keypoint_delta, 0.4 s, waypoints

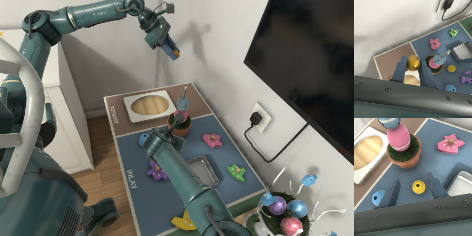R 52 588 443, 27 71 65, 93 0 -37, 58. L 35 379 675, 69 73 -4, -22 15 -96, 26. Base. Camera 689, 8 73 68, 99 -11 0

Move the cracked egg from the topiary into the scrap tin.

R517397578495502499496502502 L500500500505496525494504475
